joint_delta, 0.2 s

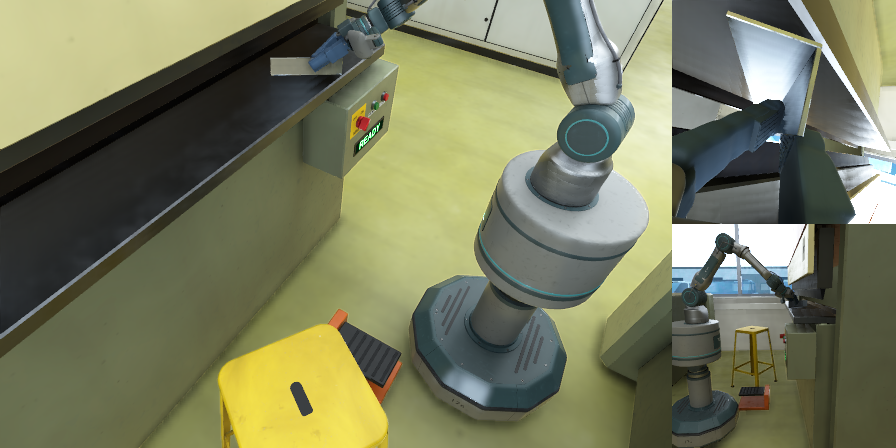R joints 9 31 102 -93 -39 62, 725 52 953, 62 54 -57, -64 76 2, 2. Torso joints 77. Camera 118 1001 1509, 32 -61 -72, -85 -52 6

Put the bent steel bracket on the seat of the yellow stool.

R487437606558508439498
